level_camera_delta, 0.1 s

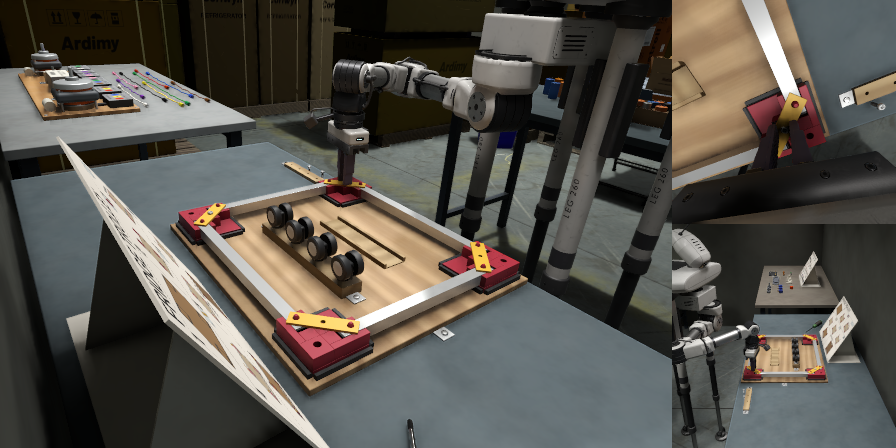R 37 373 983, 0 100 0, -44 0 90, 17. Base. Camera 420, 2 45 89, 100 -5 0

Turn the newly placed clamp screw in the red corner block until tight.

R500500500500460500483
